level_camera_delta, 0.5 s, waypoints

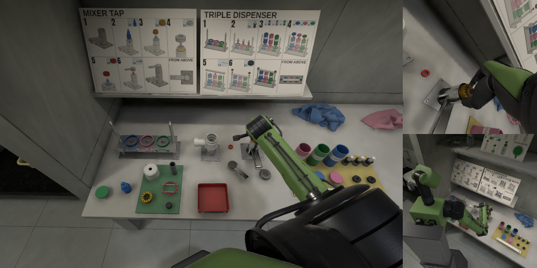R 239 668 488, 33 94 -1, 5 -1 100, 18, tips 17 24 124, 14 70 126, 6 43 69, -10 40 61. Base. Head -25 53. Camera 787, 0 80 60, 100 0 0

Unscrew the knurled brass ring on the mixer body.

R499502497525392447485t498512497i502485496m500500495r500501496 B500500500
